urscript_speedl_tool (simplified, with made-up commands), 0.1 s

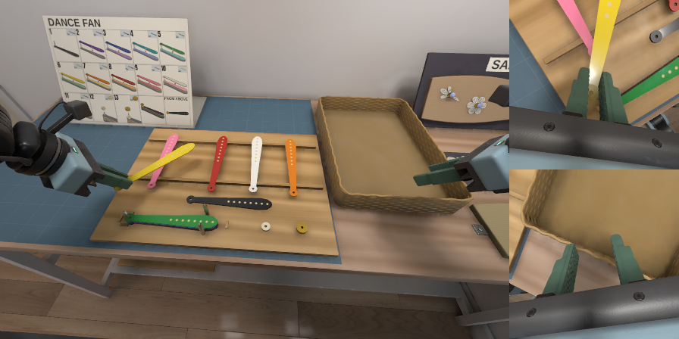R 330 311 255, -27 86 43, 86 1 51, 39. L -272 349 271, 33 89 33, 70 0 -72, 13. Base. Camera 432, 0 76 65, 100 0 0

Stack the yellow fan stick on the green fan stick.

right: speedl(in_tool([0.000, 0.000, 0.000, 0.00, 0.00, 0.00]), a=5)
right: rq_move(163)
left: speedl(in_tool([-0.013, 0.049, 0.001, -0.34, 0.00, 0.66]), a=5)
left: rq_move(232)
set_base([0.000, 0.000, 0.00])
